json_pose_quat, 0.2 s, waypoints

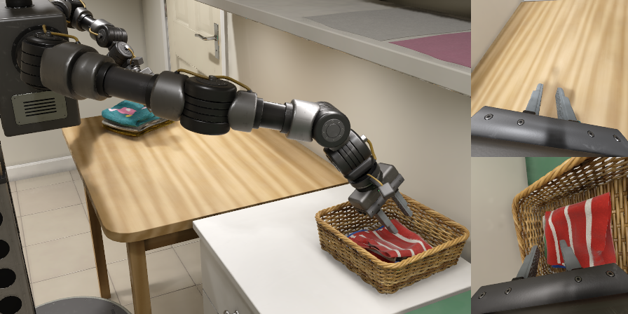R 698 -684 84, 56 -20 -80, -83 -14 -54, 40. L 426 213 122, 33 -61 -72, -94 -13 -33, 26. Camera -36 -1467 691, 37 83 -40, 91 -42 -2
{"right": {"position": [0.698, -0.684, 0.084], "rotation": [0.123, -0.698, 0.644, -0.290], "gripper": 0.040}, "left": {"position": [0.426, 0.213, 0.122], "rotation": [0.106, 0.659, -0.652, 0.358], "gripper": 0.026}}

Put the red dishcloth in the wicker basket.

{"right": {"position": [0.680, -0.683, 0.118], "rotation": [0.121, -0.698, 0.642, -0.293]}, "left": {"rotation": [0.105, 0.658, -0.657, 0.354]}}
